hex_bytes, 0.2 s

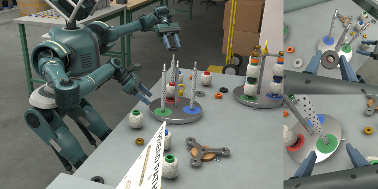R 31 597 1276, 74 67 -8, -10 0 -99, 73. L 154 427 1498, 27 67 -70, -94 0 -35, 43. Base. Camera 698, 0 41 91, 100 0 0

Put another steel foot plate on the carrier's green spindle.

7D0A6A80F7758008865619BF8E18E97E57ED822B2B800800800
